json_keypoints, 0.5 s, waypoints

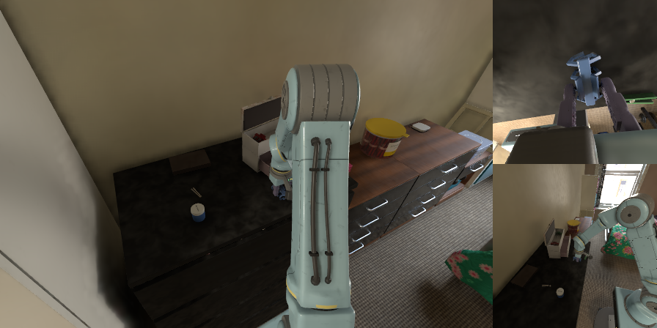R 477 -210 34, 6 0 -100, -4 -100 -1, 33. Camera 17 145 618, 69 -36 -63, -46 -89 0
{"arm": {"points": [469.9, -210.2, 153.9, 478.1, -183.5, 34.2, 476.1, -236.2, 33.9]}}

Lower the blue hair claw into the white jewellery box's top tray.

{"arm": {"points": [531.7, -240.3, 275.0, 540.2, -238.6, 154.8, 541.6, -259.9, 156.5]}}
